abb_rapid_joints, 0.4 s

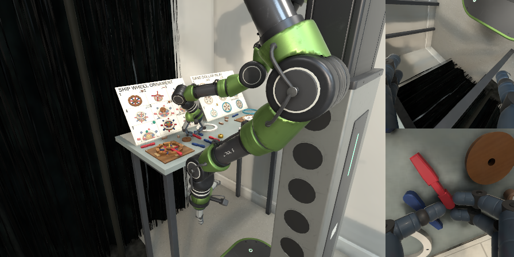R joints -24 17 63 -27 -105 -36, 512 -93 801, 15 -1 -99, 48 88 6, 6, tips 0 -13 128, 12 12 131, -12 7 131. L joints 2 -40 91 1 -43 -72, 177 138 708, 34 -60 -72, -17 71 -68, 126, tips 0 75 145, 12 -74 147, -12 -74 147. Torso joints 731. Base. Camera -269 587 1225, 71 -62 -35, -67 -74 -4
T_ROB_R: MoveAbsJ [-23.9,16.7,63.0,-27.2,-105.1,-35.6], vmax, fine, tool0;
T_ROB_R: g_MoveTo 6.0;
T_ROB_R: Set_thumb [0.0,-13.5,128.2];
T_ROB_R: Set_index [11.5,12.1,130.6];
T_ROB_R: Set_middle [-11.5,7.2,130.7];
T_ROB_L: MoveAbsJ [2.1,-39.8,91.1,0.8,-42.7,-71.7], vmax, fine, tool0;
T_ROB_L: g_MoveTo 126.1;
T_ROB_L: Set_thumb [0.0,75.2,145.4];
T_ROB_L: Set_index [11.5,-74.1,146.5];
T_ROB_L: Set_middle [-11.5,-74.1,146.5];
Set_torso [730.7];
Set_base [0.0,0.0,0.0];

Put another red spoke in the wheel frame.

T_ROB_R: MoveAbsJ [-23.9,16.7,62.6,-27.1,-104.6,-35.4], vmax, fine, tool0;
T_ROB_R: g_MoveTo 2.4;
T_ROB_R: Set_thumb [0.0,-11.9,128.2];
T_ROB_R: Set_index [11.5,9.6,129.7];
T_ROB_R: Set_middle [-11.5,7.2,129.7];
T_ROB_L: MoveAbsJ [2.1,-39.8,91.2,0.8,-42.8,-71.7], vmax, fine, tool0;
Set_base [0.1,0.0,0.0];
